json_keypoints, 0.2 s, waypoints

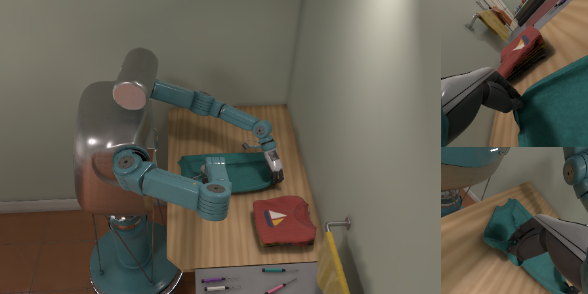R 348 -84 844, -1 -12 -99, -4 99 -12, 0, tips 17 42 123, 22 56 125, 4 54 123. L 634 -56 813, 12 -11 -99, -30 94 -14, 0, tips 14 -37 125, 19 -53 126, 3 -51 126. Base. Camera 221 -1229 2220, 11 70 -71, 99 -14 2
{"right": {"points": [348.3, -69.6, 963.6, 348.1, -93.7, 845.7, 347.3, -73.8, 843.3], "thumb": [16.5, 42.3, 122.6], "index": [21.6, 56.3, 124.7], "middle": [4.1, 53.8, 123.1]}, "left": {"points": [619.7, -42.5, 931.7, 630.8, -46.7, 811.9, 636.8, -65.6, 814.8], "thumb": [14.4, -37.0, 125.2], "index": [18.5, -52.8, 126.1], "middle": [2.8, -50.5, 126.3]}, "base": [0.0, 0.0, 0.000]}

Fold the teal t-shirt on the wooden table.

{"right": {"points": [352.1, -43.4, 981.4, 351.9, -71.3, 864.2, 351.1, -50.3, 861.1], "thumb": [17.2, 54.7, 117.5], "index": [20.6, 45.9, 120.4], "middle": [4.2, 54.6, 123.0]}, "left": {"points": [619.9, -29.5, 939.4, 631.2, -37.0, 819.8, 637.2, -55.8, 823.2], "thumb": [17.0, -58.4, 117.2], "index": [19.5, -38.0, 120.0], "middle": [4.3, -42.0, 121.9]}, "base": [0.0, 0.4, 0.000]}
